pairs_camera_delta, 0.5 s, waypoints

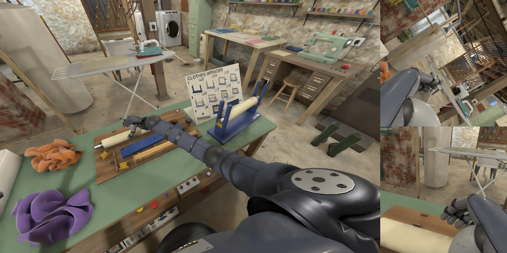R -345 22 697, -62 62 48, -48 -79 39, 62, tips 15 9 124, 21 85 126, 4 85 125, -13 85 122, -28 87 110. L -465 133 279, 36 -78 52, 93 28 -23, 96, tips 15 12 123, 21 -106 124, 4 -106 125, -13 -107 122, -28 -104 102. Base. Head -26 46. Camera 583, 0 -70 -72

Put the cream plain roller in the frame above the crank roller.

R: position x=+0 y=+25 z=+25 rotation rx=+0.1 ry=+0.0 rz=+0.0 grip=-23 thumb thumb_x=+0 thumb_y=+12 thumb_z=+0 index index_x=+0 index_y=-11 index_z=+0 middle middle_x=+0 middle_y=-12 middle_z=+0 ring ring_x=+0 ring_y=-12 ring_z=+0 little little_x=+0 little_y=-11 little_z=+0 | L: position x=+0 y=+0 z=+0 | base forward=+0 left=+0 turn_left=+0.0
